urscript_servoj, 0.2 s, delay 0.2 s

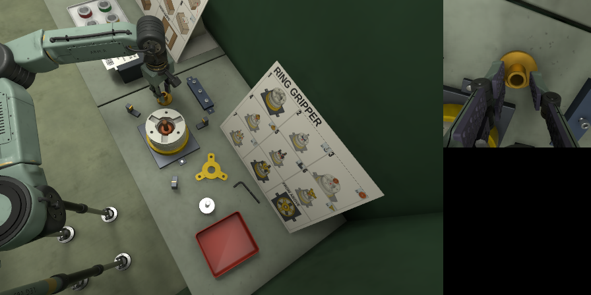R joints -88 99 81 104 -101 -97 -131, 622 285 45, 0 0 -100, 91 42 0, 29. Torso joints 613. Base. Camera 537 -190 760, 24 27 -93, 90 -42 11
servoj([-1.5416, 1.7207, 1.4069, 1.8069, -1.7607, -1.6942, -2.2913])
rq_move(193)
set_torso([0.613])
set_base([0.000, 0.000, 0.0000])

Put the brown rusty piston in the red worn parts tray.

servoj([-1.5294, 1.8114, 1.3041, 1.7714, -1.8693, -1.7760, -2.3074])
rq_move(194)
